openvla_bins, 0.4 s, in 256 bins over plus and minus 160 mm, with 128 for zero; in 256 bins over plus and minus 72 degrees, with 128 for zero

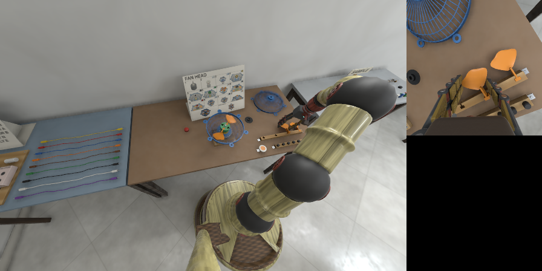R 551 -65 909, -15 42 90, 93 37 -2, 61. Base. Camera 792, 0 -51 -86

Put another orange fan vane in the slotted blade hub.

128 127 127 128 128 128 100 128 128 128
